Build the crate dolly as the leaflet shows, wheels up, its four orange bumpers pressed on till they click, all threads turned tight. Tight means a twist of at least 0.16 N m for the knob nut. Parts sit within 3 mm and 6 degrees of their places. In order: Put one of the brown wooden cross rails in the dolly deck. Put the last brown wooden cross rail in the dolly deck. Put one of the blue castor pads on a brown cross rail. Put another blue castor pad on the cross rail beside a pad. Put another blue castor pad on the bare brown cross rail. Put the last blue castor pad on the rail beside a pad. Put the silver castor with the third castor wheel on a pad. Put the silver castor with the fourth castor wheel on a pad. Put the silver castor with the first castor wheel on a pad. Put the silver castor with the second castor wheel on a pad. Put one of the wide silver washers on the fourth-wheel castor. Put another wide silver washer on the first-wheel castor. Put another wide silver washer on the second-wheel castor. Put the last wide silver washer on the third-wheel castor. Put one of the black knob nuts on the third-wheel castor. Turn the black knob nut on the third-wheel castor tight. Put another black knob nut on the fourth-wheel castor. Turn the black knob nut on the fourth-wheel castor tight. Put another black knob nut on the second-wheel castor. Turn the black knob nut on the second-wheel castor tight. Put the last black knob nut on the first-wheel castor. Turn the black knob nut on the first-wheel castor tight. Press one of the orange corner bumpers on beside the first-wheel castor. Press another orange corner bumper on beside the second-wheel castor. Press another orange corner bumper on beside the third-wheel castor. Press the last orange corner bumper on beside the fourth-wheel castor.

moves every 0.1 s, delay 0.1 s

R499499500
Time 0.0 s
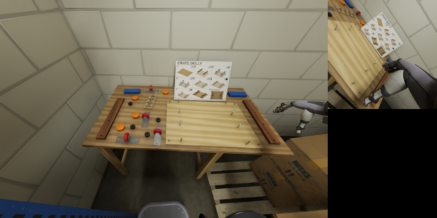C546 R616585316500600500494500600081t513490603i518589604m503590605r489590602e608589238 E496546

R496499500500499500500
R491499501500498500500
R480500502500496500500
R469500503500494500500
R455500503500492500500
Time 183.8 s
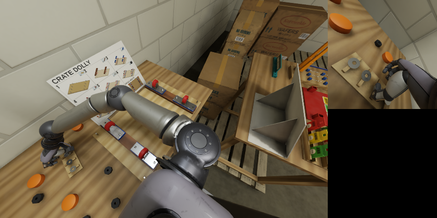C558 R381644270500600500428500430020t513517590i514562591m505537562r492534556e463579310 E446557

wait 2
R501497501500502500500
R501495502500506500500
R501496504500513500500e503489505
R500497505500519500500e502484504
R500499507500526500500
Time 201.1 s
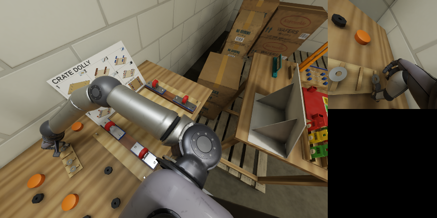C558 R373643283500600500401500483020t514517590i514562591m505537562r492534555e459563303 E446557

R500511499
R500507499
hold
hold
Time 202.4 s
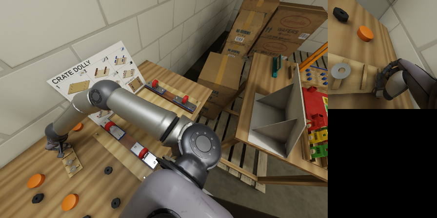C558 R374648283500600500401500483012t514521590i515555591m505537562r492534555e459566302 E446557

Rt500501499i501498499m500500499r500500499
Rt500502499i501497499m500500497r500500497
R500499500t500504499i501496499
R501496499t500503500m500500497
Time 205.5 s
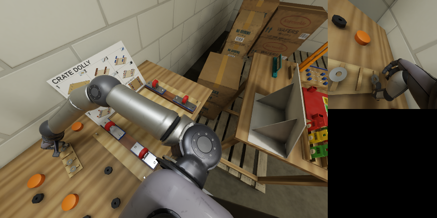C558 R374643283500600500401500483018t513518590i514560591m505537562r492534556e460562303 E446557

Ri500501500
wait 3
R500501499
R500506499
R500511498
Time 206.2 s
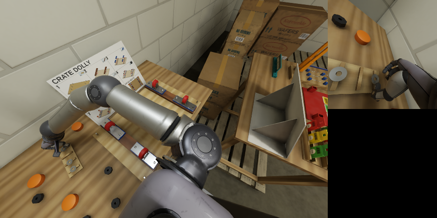C558 R374643283500600500401500483019t514517591i514562591m505537562r492534556e459562303 E446557

R500513499
R501512499
R501508499
hold
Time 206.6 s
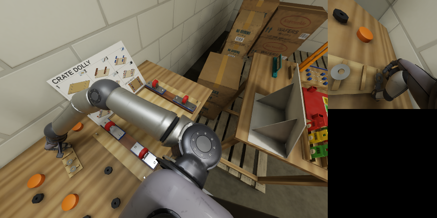C558 R374647283500600500401500483019t514517591i514562591m505537562r492534556e459565302 E446557

hold
hold
Rt500505500i500495500
hold
hold
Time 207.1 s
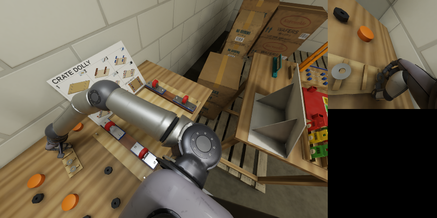C558 R374648283500600500401500483016t514519591i514560591m505537562r492534556e458565302 E446557

Ri501495500
Ri500495500
Ri500497500
Rt500500499i500499499r500500499
Rt501503498i501497498m500500497r500500498
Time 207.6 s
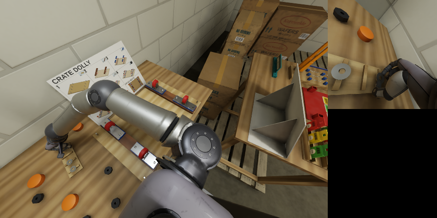C558 R374648283500600500401500483012t514522591i514555592m506537562r492534556e458565302 E446557

R501498499r500500497
R501494499t501505498i501495498
R500489499t500504499m500500497r500500498
R500484499r500500498
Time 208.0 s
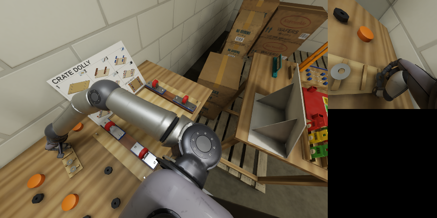C558 R374648283500600500401500483010t515523590i515555591m506537560r492534553e458565302 E446557

R500481499t500502499i500497499m500500497r500500498
R501479500t500501499i500498500m500500497r500500498
R501482500m500500499r500501499
R501489500
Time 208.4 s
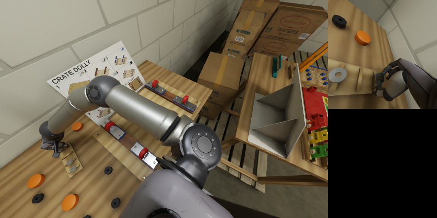C558 R373642283500600500401500483010t514523591i515555591m506537556r492534551e459561302 E446557

Rm500500501
hold
R500499499
hold
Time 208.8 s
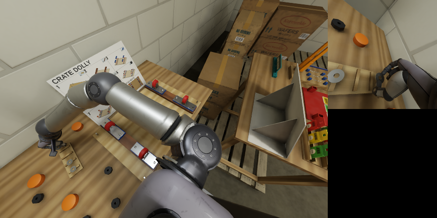C558 R374639283500600500401500483010t514523590i514555592m506537557r492535550e460560303 E446557

R502496500
R506492503499499500500
R514485509499498500500
R523478516500496500500
R534477524500494500500e532482533
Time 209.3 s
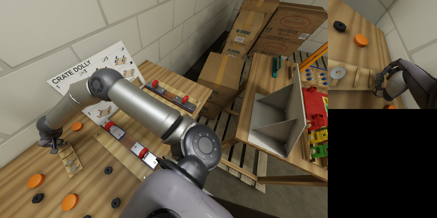C557 R376636285500600499402500482011t514523590i514555592m506537557r492535550e462558305 E446557

R544483531500492500500e542487541
R552490536500491500500e550496546
R555495539500490500500i501496499
R557498540500490500500t500502499i501496498
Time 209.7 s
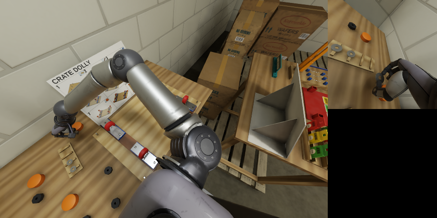C558 R391631296500600500404500473011t514523590i514555592m506537557r492535550e475552318 E446557

R557499541500489499500t500503499i501495498m500500499r500501499
R557500540500489499500m500500498
R557500540500489499500t500504499r500501498
R557500540500490500500m500500498
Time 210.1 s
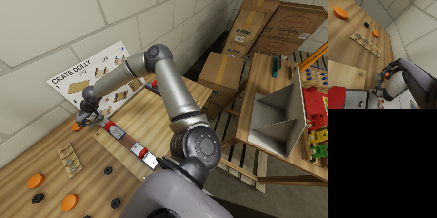C558 R411630310500600500408500461011t514523591i515554591m506537555r492535549e496556331 E446557

R557500540500490500500t500504498m500501498r500501498
R557500540500489500500
R557499540500489499500
R557499540500489499500e551519499
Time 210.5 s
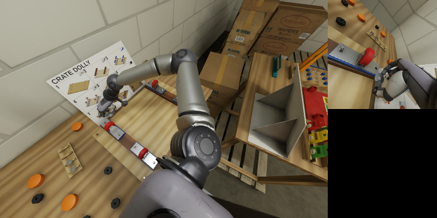C558 R430631325499600499413499450011t514523591i515554591m506538553r492536547e517562336 E446557

R557499541501490499500
R557500541501490500500
R557500541500489500500
R556500541500489500500
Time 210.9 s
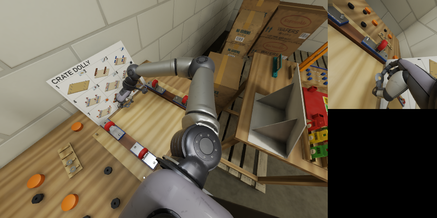C558 R450631339500600500420499440011t514523591i515554591m506538553r492537547e534568335 E446557

R556499541500489499500
R556499541500490499500
R556499540500490499500
R556500540500490499500
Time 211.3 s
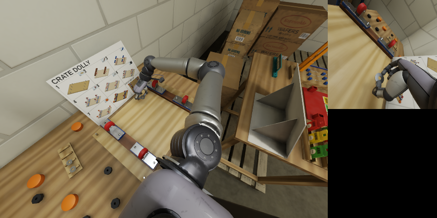C558 R470631354500600499429499430011t514523591i515554591m506538553r492537547e544571333 E446557

R555500540501490499500
R550500537501490499500
R543499532501492500500
R533501524500494499500
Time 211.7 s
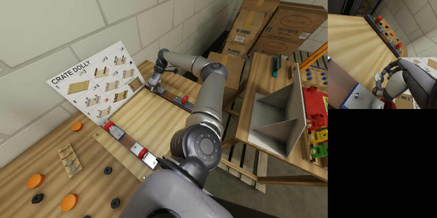C558 R489631367500600499437499422011t514523591i515554591m506538553r492537547e546573332 E446557

R523504516501496499500
R513508509501497499500
R506509504t500503499i500497499
R501508501t501502499i500498499m500499501r500499501
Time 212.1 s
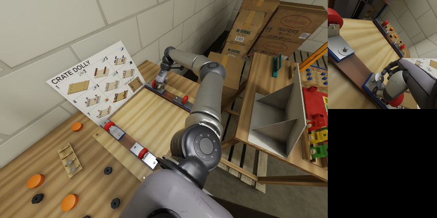C558 R497633373500600500441500419011t514523591i515554591m506538553r492537547e545572332 E446557

Rm500499503r500499502
hold
R500500499t500502499r500499502
hold
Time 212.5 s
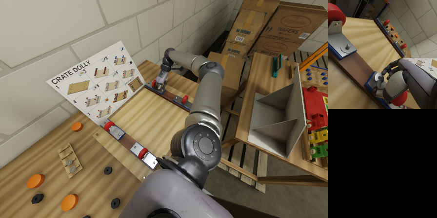C558 R497634374500600500442500419011t515522591i515554591m506537556r492535549e544573333 E446557

hold
hold
R498500499
R498501499
R498503499
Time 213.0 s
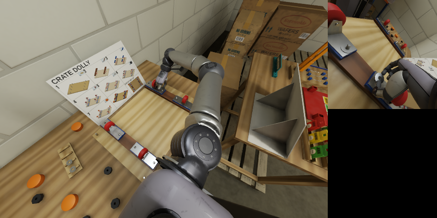C558 R497635374500600500442500419011t515522591i515554591m506537556r492535550e543573333 E446557

R499504499
R500505499
R500505499
R500505499
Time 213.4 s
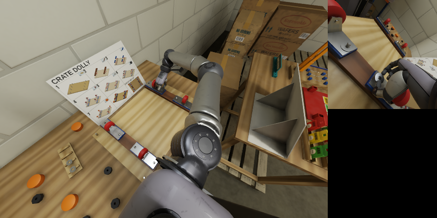C558 R497636374500600500442500419011t515523591i515554591m506537556r492535550e543573333 E446557

R500505499
R500505499
R500505499
R500505500
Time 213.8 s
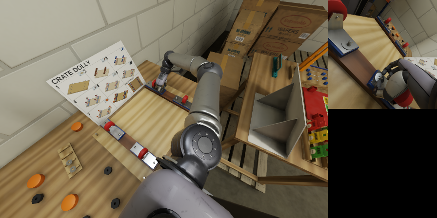C558 R497638373500600500442500419011t514523591i515554591m506537556r492535550e542573333 E446557

R500504500
hold
R500499499
hold
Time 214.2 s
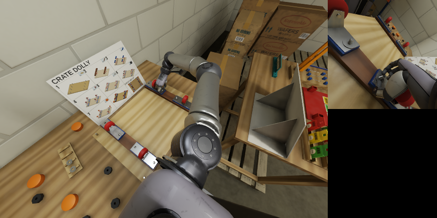C558 R497639374500600500442500419010t514523590i515555591m506537556r492535550e542573334 E446557

hold
hold
hold
hold
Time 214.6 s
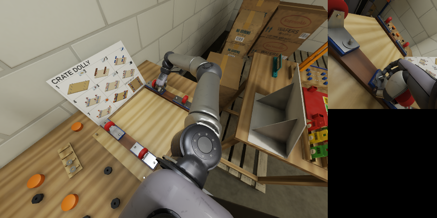C558 R497639374500600500442500419010t514523591i515555591m506537556r492535550e542573333 E446557

hold
Rt500501500i500498500
Rt500499500i500501500
Rt500498500i500502500
Rt500497500i500503500
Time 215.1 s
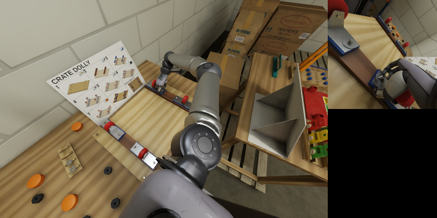C558 R497639374500600500442500419011t514523591i514555592m506537556r492535550e542573333 E446557

Rt499495500i499506500m500500502r500500502
R499499499m500500504r500499503
Rm500500505r500499504
Rr500499503
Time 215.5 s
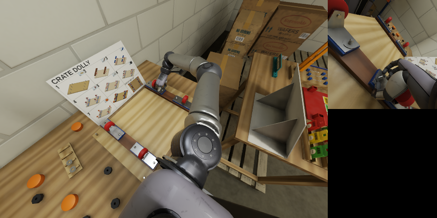C558 R497639374500600500442500419018t514518591i514560591m506537558r492535552e542573333 E446557

R500496499m500500503r500500502
R500491499
R498481497r500500501
R496470495
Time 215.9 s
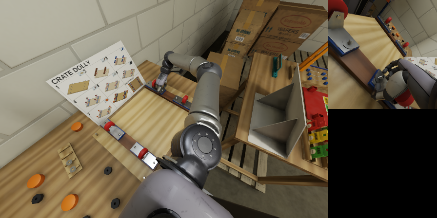C558 R497638374500600500442500419019t513517591i514561591m506537562r492534555e542573333 E446557

R489462488500499500500
R482459481500498500500
R472465472500496500500
R463475463500495500500
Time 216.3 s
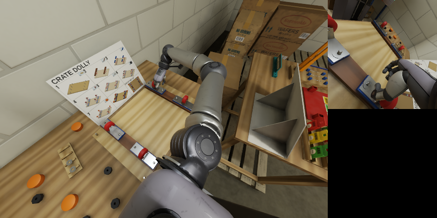C558 R493627371500600500442500418019t513517591i514561591m506537562r492534555e546572332 E446557

R455486456500495500500
R451494452500495500500
R449497450500494500500
R449499449499494500500
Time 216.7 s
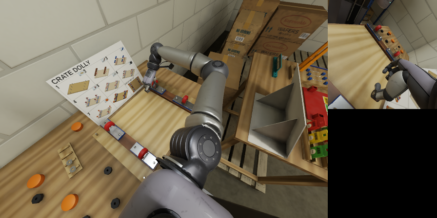C558 R479621357500600501447501415019t513517591i514561591m506537562r492534555e545570332 E446557

R449500449499494501500
R449500449499494501500
R449499450500494501500e467489507
R449499450500494500500e460492507
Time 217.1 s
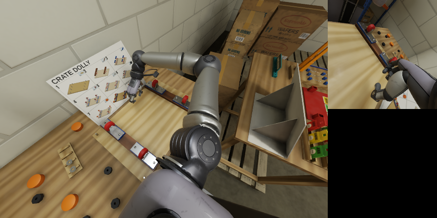C558 R462621340500600500454500411019t513517591i514561591m506537562r492534555e537566334 E446557

R449500449500494500500e457491505
R449500449500494501500
R449499449500495501500
R449499450500495501500
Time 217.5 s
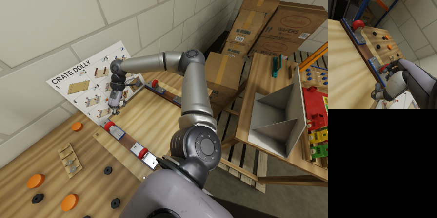C558 R444621322500600500460500408019t513517591i514561591m506537562r492534555e522562336 E446557

R449499449500494500500
R449500450500494500500
R450499449500494500500
R450500449500494501500e444502480
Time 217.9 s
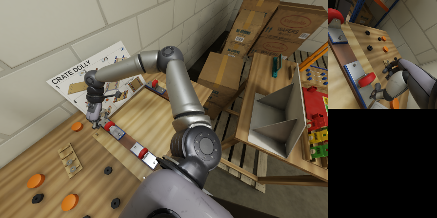C558 R426621305501600500467501406019t513517591i514561591m506537562r492534555e502559334 E446557

R450501449500494501500
R449505449500494501500
R450512450500495501500
R450520451500495501500
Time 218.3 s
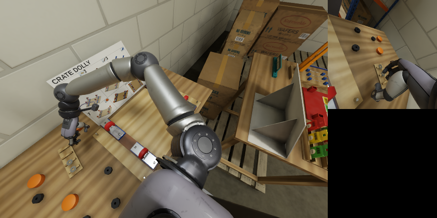C558 R409621288500600500474501403019t513517591i514561591m506537562r492534555e482560325 E446557

R456529455500495501500
R462536461500496501500
R471538470500497501500
R480537480500498500500
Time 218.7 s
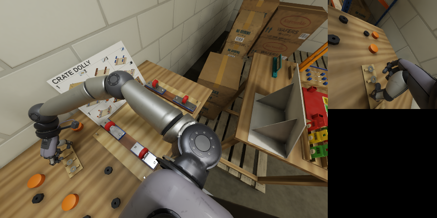C558 R393630272500600500480500402019t513517591i514561591m506537562r492534555e465568311 E446557

R489529489
R496521495
R499511498500500501500
R501505500
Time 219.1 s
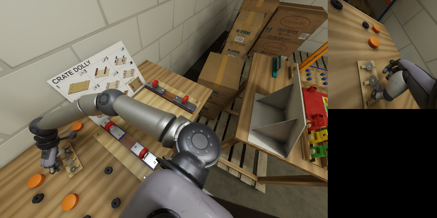C557 R388641267501600500482500402019t513517591i514561591m506537562r492534555e458576303 E446557

hold
hold
hold
hold
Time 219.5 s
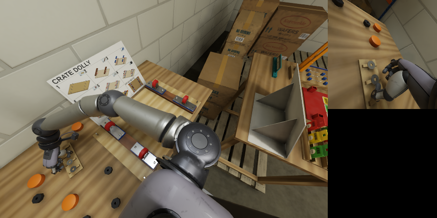C558 R388643267500600500482500402019t513517591i514561591m506537562r492534555e458577303 E446557

R500500500
R501505500
R501511500
R501513499
R500511499
R500507499
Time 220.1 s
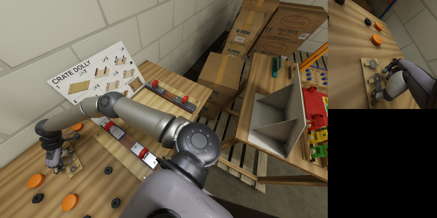C558 R388646267500600500482500402019t513517591i514561591m506537562r492534555e458579302 E446557

hold
hold
hold
Rt501505500i501495500
hold
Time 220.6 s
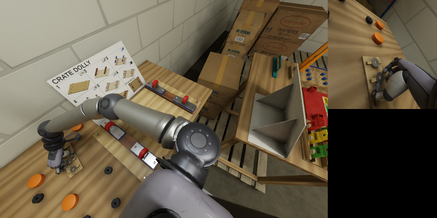C558 R388648267500600500482500402019t513517591i514561591m506537562r492534555e458580302 E446557

Ri501495500
Ri500495500
Rt500502500i500495500
Ri500495500
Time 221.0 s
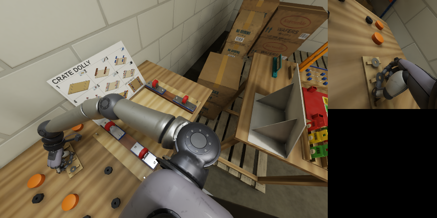C558 R388648267500600500482500402012t514522591i515556592m506537562r492534555e458580302 E446557

Rt499499499i500499499
Rt500502498i501497498m500500498r500500498
R501498500m500500497
R501495500t501505499i501496499r500500497
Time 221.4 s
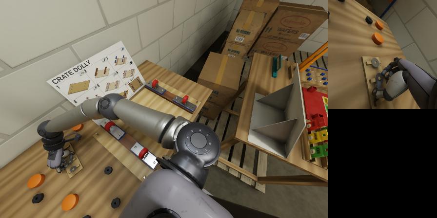C558 R388648267500600500482500402012t514521590i515554591m506537562r492534555e458580302 E446557

R501490499i501495499m500500497
R500485499i500494498m500500497r500500498
R500482499t500505498r500500498
R500480499e502491504
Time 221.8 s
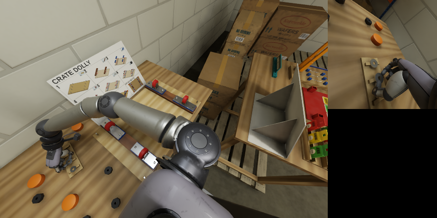C558 R388645267500600500482500402011t515522591i515554592m506537558r492534552e458578303 E446557

R501483499m500500497r500500498e501493504
R501489499e500495502
Rr500500498e500498501
Rm500500498r500501498
